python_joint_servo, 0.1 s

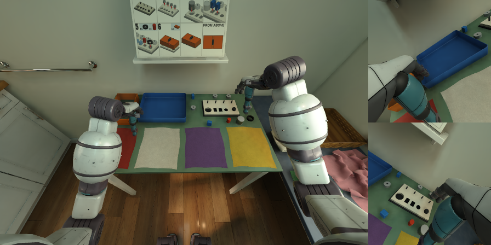R joints 42 32 -7 121 29 -99 21, 666 -293 239, 0 0 -100, 100 0 0, 119, tips 21 -14 152, 30 130 154, 6 130 155. L joints 27 18 -2 125 14 -95 12, 611 251 134, 0 0 -100, -100 0 0, 119, tips 21 14 152, 30 -130 154, 6 -130 154. Torso joints 510. Base. Head 0 52. Camera 171 0 694, 61 0 -79, 0 -100 0
right.servo_j([0.736, 0.553, -0.128, 2.104, 0.504, -1.736, 0.374])
right.gripper.move(0.119)
right.move_thumb(0.021, -0.014, 0.152)
right.move_index(0.030, 0.130, 0.154)
right.move_middle(0.006, 0.130, 0.155)
left.servo_j([0.471, 0.308, -0.040, 2.187, 0.249, -1.652, 0.208])
left.gripper.move(0.119)
left.move_thumb(0.021, 0.014, 0.152)
left.move_index(0.030, -0.130, 0.154)
left.move_middle(0.006, -0.130, 0.154)
torso.move(0.510)
base.move(0.000, 0.000, 0.000)
head.move(-0.002, 0.909)

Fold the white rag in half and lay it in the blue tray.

right.servo_j([0.735, 0.550, -0.132, 2.108, 0.500, -1.737, 0.378])
left.servo_j([0.470, 0.308, -0.040, 2.188, 0.249, -1.653, 0.208])
